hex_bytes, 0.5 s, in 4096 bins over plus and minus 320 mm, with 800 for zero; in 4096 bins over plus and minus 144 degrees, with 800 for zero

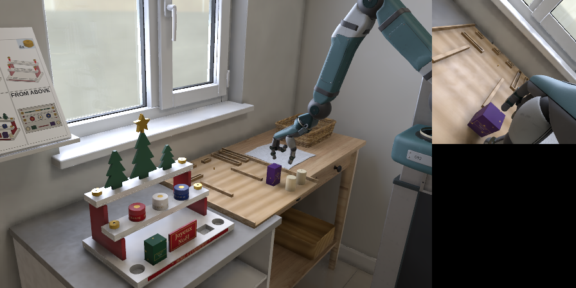R 258 519 1270, 1 100 0, -76 1 65, 32, tips 15 14 124, 15 79 126, 6 44 74. Base. Camera 1439, 1 35 94, 100 -3 0

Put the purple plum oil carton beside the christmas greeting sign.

7F989D7FC8017FE808A95800800800800800800800800800800800800
